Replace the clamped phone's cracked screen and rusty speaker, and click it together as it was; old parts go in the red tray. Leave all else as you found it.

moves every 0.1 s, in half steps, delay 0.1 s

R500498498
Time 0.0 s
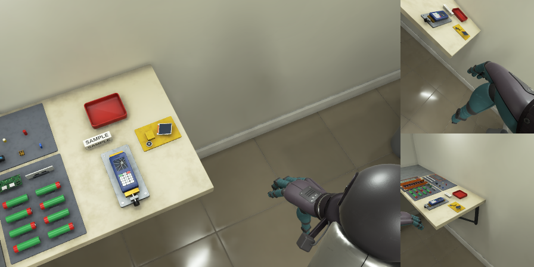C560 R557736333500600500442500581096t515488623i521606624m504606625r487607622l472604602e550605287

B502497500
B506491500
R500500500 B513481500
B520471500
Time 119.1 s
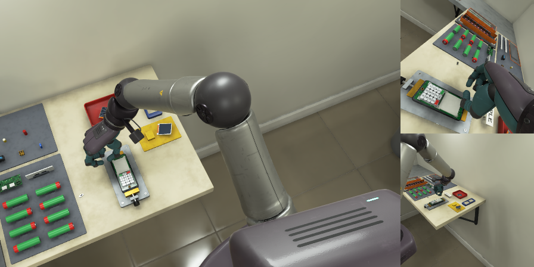C560 R444763380506599487408500460001t518535606i519559608m507544574r490540566l479539559e514655356

R530516533500506500500
hold
hold
hold
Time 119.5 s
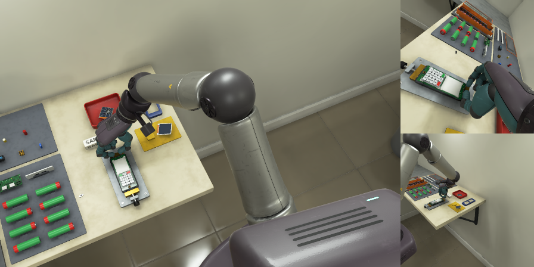C560 R448766384505599486407500462001t518535606i519559608m507544574r490540566l479539559e515656359

hold
R504504492
R505510486
R505512486
R506512492
R504512498
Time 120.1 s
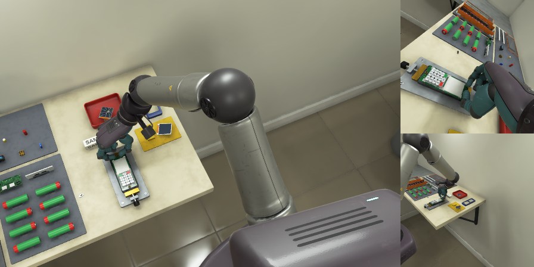C560 R448767382506599487407500462001t518535606i519559608m507544574r490540566l479539559e515656358

R502510500
R502506500
hold
hold
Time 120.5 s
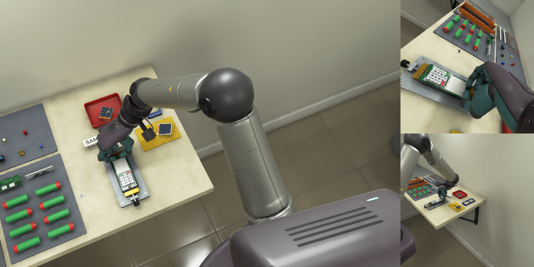C560 R448769382505599487407500462001t518535606i519559608m507544574r490540566l479539559e515656359

Rt500497500i499505500
hold
Rt500497500i498506500
Rt500497500
R502498498i499503501
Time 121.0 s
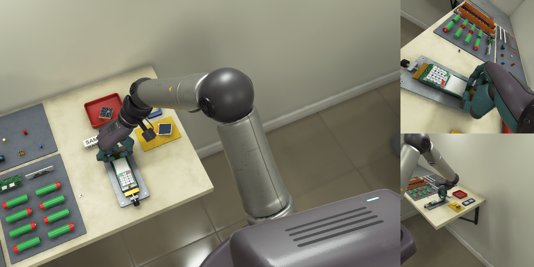C560 R448769382505599487407500462006t517532606i518564607m507544574r490540566l479539559e515657359

R502492498t500498501
R502486500t500501500i500499500
R500480504t501505499i501496499m500500498r500500498l500500498
R498480508t501507497i501493497m500500497r500500497l501500497
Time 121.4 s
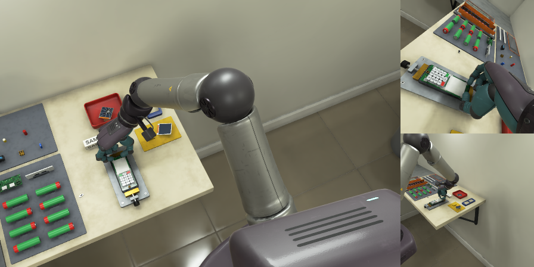C560 R448767382506599487407500462006t518532606i518564607m507544574r490540566l479539559e515656358

R499486512500502500500t500499500i500501500m500500501r500500501l500500501
R499492510i499501501m500500502r500500502l500500502
Rl500500502
Ri500500501
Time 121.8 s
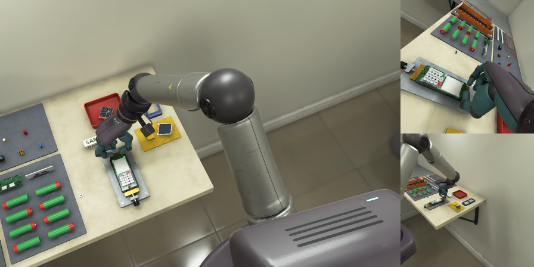C560 R448766384506599486407500463006t518532606i518563608m507544574r490540566l478539560e515656358

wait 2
R496486492500498500500
R485474481500496500500
R462470454500488500500
R438474427500482500500e477496475
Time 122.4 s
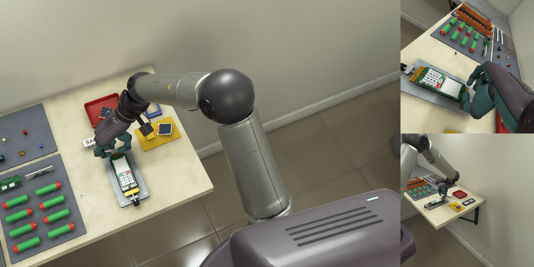C560 R446763382506599486408500462007t518531606i518563608m507544574r490540566l478539560e514655356

R423486408500476500500e463506478
R417500402500474500500e453514482
R421524406500474500500e443528491
R432546417500476500500
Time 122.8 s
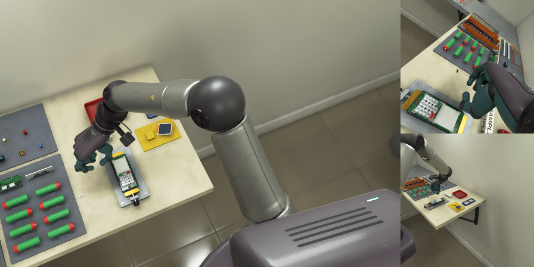C560 R433761368508599487414501449007t518531606i518563608m507544574r490540566l478539560e507656353

R453556440500482502500
R474552467500488502500
R491534486
hold
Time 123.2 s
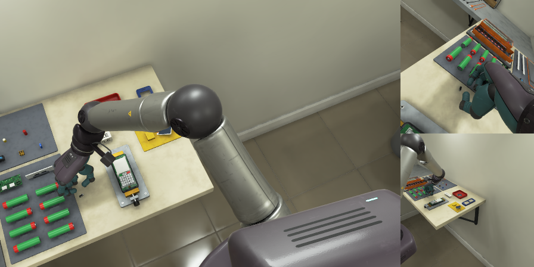C560 R425770358509599489419501441007t518531606i518563608m507544574r490540566l478539560e500662354

hold
hold
hold
R506504492500494500500
R507510486500490500500
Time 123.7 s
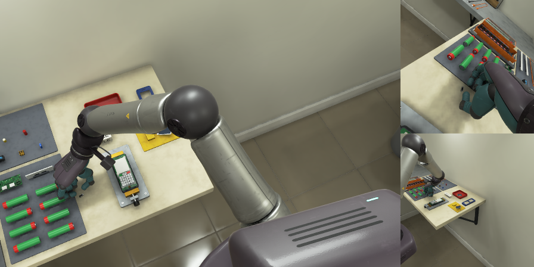C560 R425772358509599489420500440007t518531606i518563608m507544574r490540566l478539560e499663354

R507514486500490500500
R506514492
R504510496
R504508498
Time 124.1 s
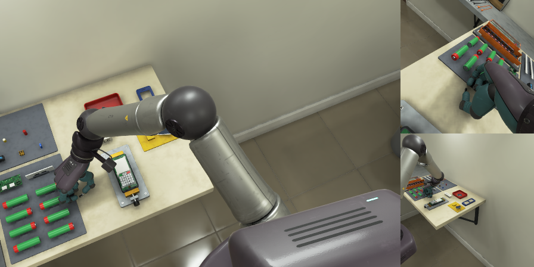C560 R425774356509599489423500436007t518531606i518563608m507544574r490540566l478539560e498664354

hold
hold
Rm499500500
Rt500501500i500499500
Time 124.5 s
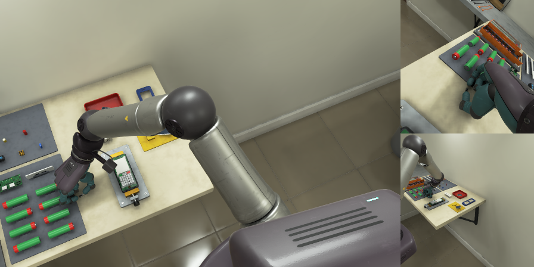C560 R425775356509599489423500436006t518531606i518562607m506544574r490540566l478539560e498664354

Rt500503499i500497499m500500498r500500498l501500498
Rm500500497r500500497
Rm500500497l501500497
Rm500500497r500500497
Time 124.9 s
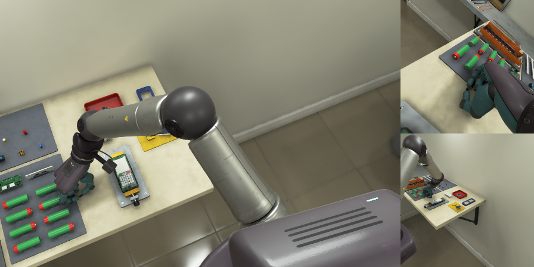C560 R425775356509599489423500436003t518534605i518560606m506544571r490540563l479539557e498664354

Rt500501500m500500497r500500497l500500498
Rt500501500m500500497r500500497l500500498
Ri500498500m500500497r500501498l500501498
Rt500501500r500501498l500501498
hold
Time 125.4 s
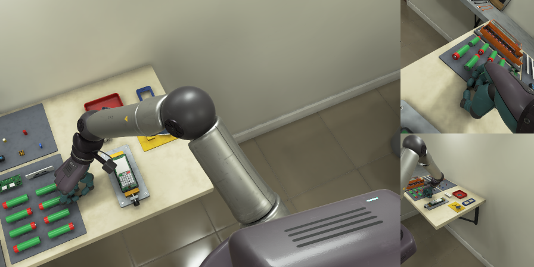C560 R425775356509599489423500436001t518535605i518559606m506544567r490540560l479540555e498664354

Rt500501500i500499500r500501499
Rt500501500i500499500r500501499
Rm500501499
Rt500501500i500499500
